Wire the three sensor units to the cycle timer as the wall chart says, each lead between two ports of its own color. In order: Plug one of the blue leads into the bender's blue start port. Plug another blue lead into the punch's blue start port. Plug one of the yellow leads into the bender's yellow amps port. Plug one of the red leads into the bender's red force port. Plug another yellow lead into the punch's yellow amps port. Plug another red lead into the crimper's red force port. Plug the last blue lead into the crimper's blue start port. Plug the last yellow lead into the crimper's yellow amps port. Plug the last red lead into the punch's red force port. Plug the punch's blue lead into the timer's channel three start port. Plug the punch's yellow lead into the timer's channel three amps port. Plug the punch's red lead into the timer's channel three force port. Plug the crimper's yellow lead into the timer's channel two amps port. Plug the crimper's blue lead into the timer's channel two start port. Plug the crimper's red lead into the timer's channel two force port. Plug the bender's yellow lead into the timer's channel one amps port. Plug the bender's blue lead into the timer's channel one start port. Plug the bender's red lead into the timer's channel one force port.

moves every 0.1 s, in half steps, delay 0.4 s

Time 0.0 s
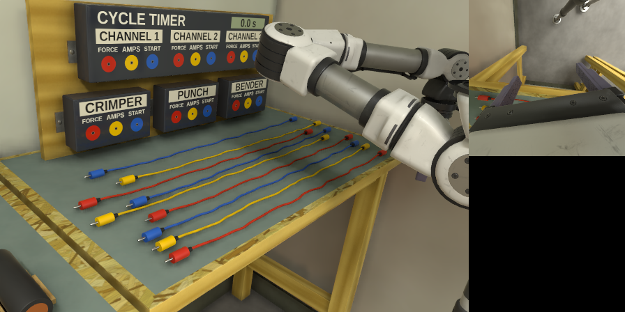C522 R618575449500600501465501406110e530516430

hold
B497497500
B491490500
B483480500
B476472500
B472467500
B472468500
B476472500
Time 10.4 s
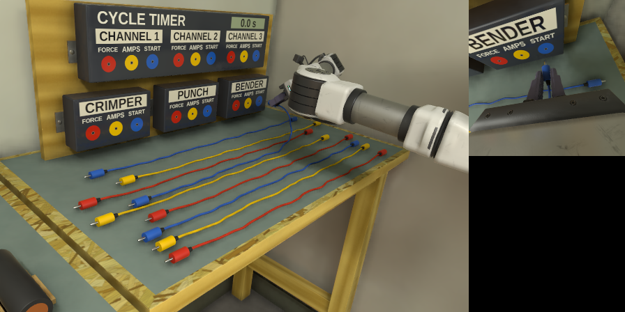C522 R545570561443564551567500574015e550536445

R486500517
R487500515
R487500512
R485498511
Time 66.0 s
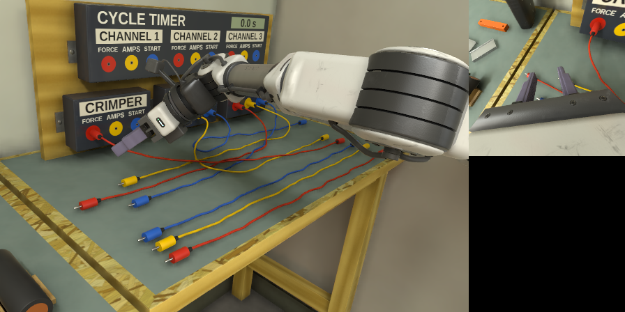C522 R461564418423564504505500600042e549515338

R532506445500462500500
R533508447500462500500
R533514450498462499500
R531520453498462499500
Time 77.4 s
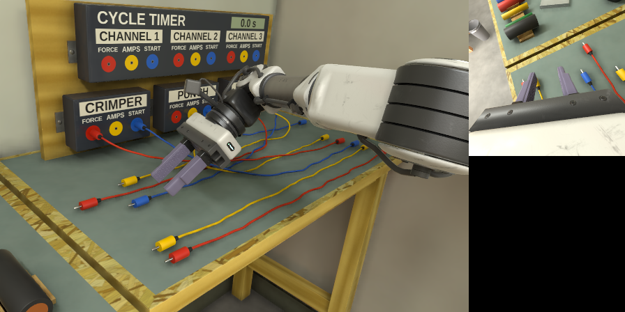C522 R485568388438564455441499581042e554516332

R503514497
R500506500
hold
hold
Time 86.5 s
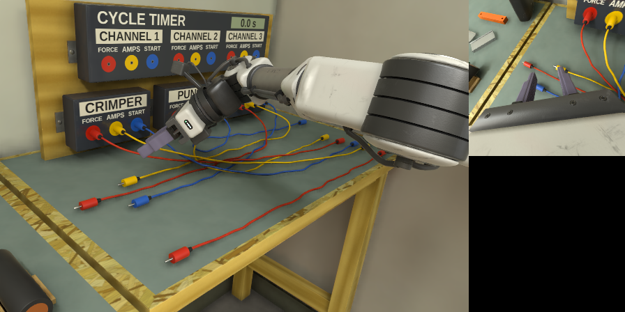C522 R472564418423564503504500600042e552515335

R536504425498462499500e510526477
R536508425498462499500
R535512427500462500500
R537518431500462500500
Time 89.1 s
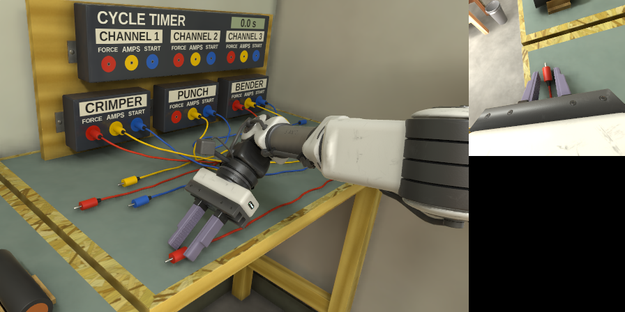C522 R495586372448564444427500569028e557524325

hold
hold
hold
hold
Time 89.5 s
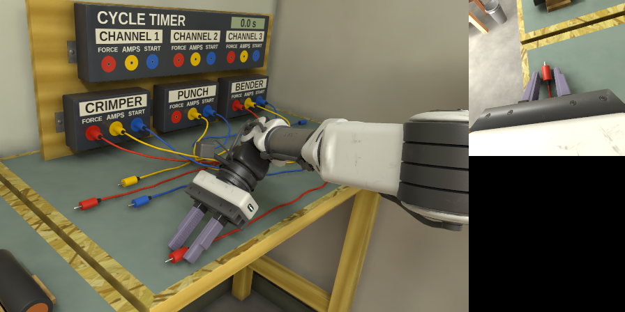C522 R494587372448565444427500569026e557524325

R500492500
R499472504500502500500
R497448516500508500500
R491428537500520500500
R488422559500530500500
R486432573502536501500
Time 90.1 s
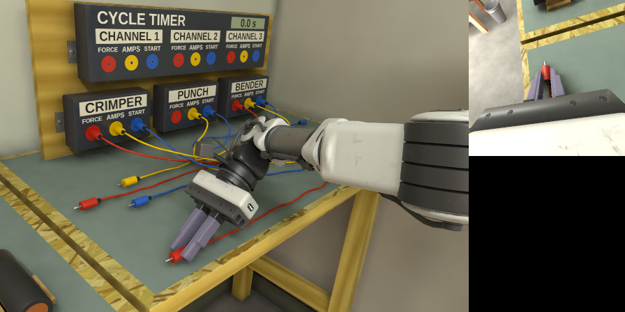C522 R494587372448565444427500569015e558524325

R487450584502538501500
R488466596500538500500
R490480603500536500500
R494490607500536500500e469494539
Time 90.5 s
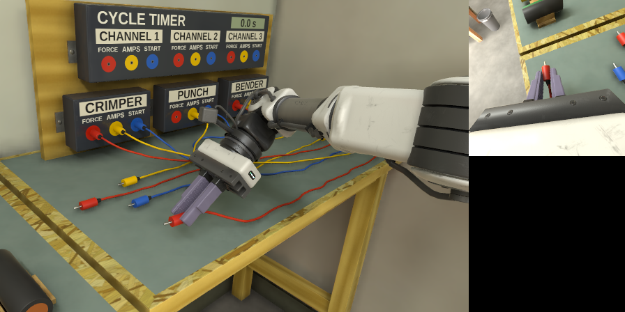C522 R493573380441565452437500578015e559516326

R497496609502538501500e469496542
R498500612502538501500
R498504612500538500500
R496504614500538500500
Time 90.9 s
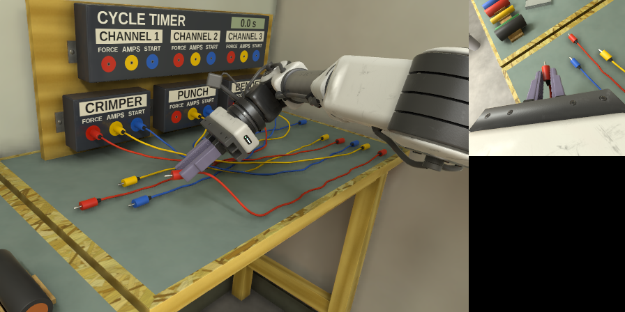C522 R491565400430565470461500592015e555513332

R496504614500538500500
R499504613501536498500
R499504613503536500500
R499504613502538501500e475510550
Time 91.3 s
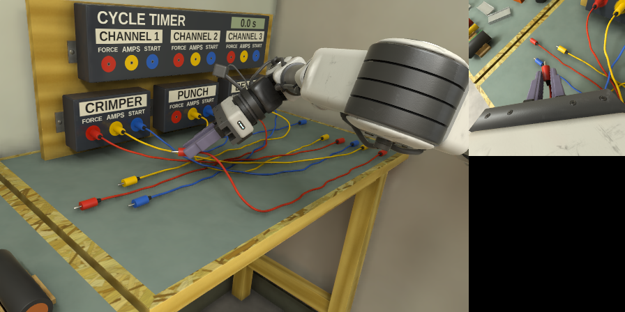C522 R490564424424564490488500599015e548513341

R499504613500538500500e477508554
R499504613500538500500e477514557
R499506613500538500500e478518555
R499506611502538501500e481518555
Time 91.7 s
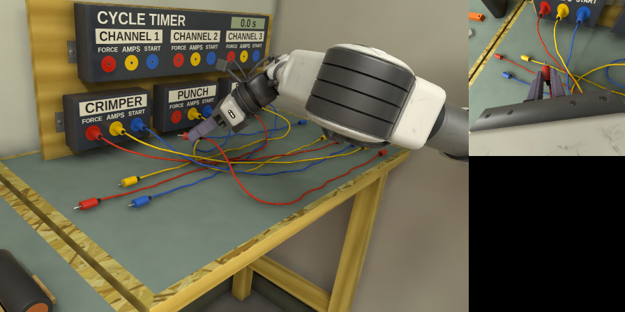C522 R490565448425565512515500599015e541517353

R494510604502536501500
R481522592501536498500
R469528571501530498500
R466524548500520500500
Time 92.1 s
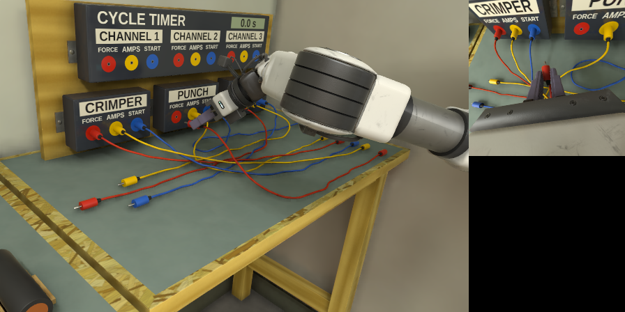C522 R489566473431565532542500591015e536519365

R471514527
R482504514502502501500
R490500505
R496500502500500500500
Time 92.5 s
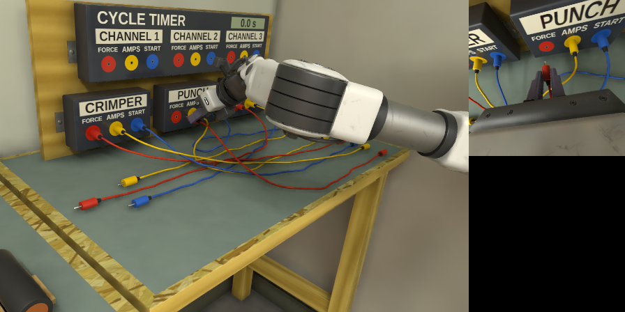C522 R486570493441565549564500577015e532525376

hold
hold
hold
hold
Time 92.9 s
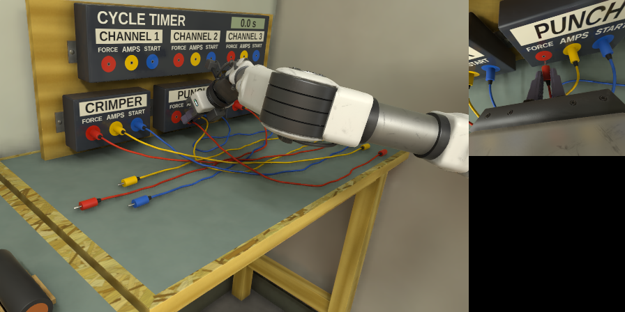C522 R482571497443564551567500575015e531527379

R493502505
R488504511
R487504512
R487502512
R483500514
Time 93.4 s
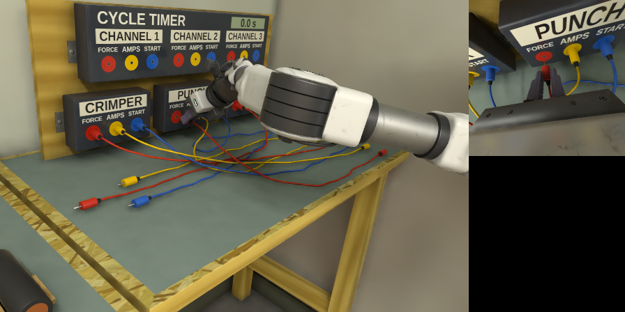C522 R481571497443564551567500575015e531527379

R479500518
R479500518502500501500
R480500517
R484500512505500504500
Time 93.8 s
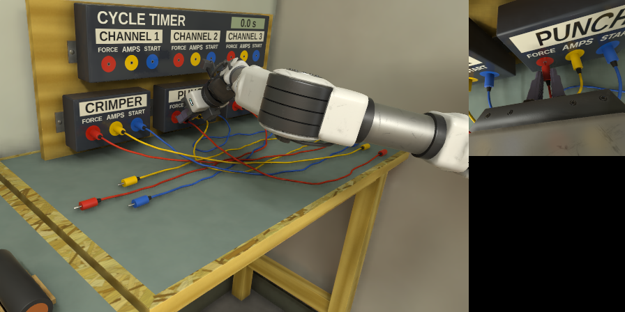C522 R478572500443564551567500575015e531528382

hold
R492500506503500503500
R500500500e501492496
R501500498502500501500e501492496
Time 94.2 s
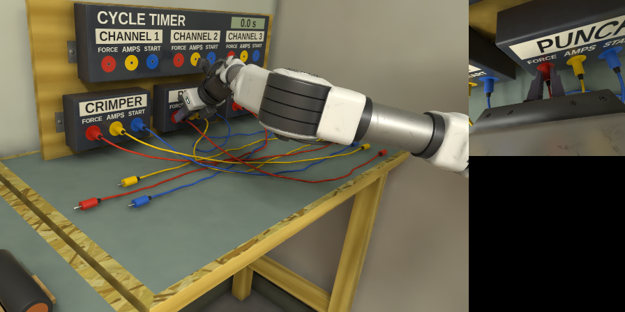C522 R476572502444565551567500575015e531529385

hold
hold
R500500500500500500511
hold
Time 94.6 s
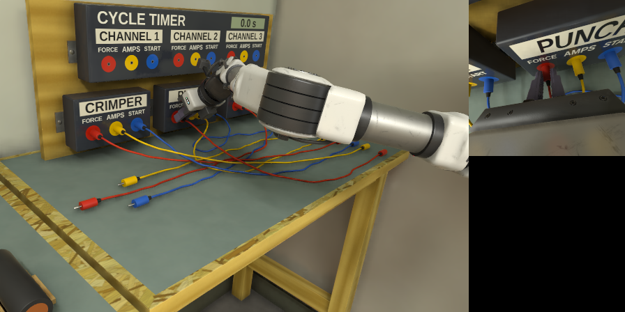C522 R476572502443564551567499575015e531528385

hold
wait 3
R503498497500500500516
R515488486
R531476477500502500500
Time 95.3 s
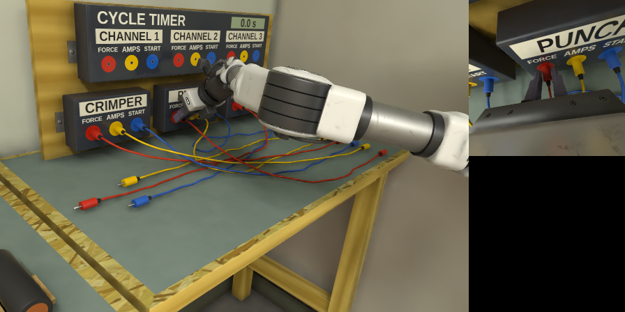C522 R476572502443564551567499575026e531528385

R554466478500508500500
R572462491500516500500
R575476521500526500500
R573490550500534500500
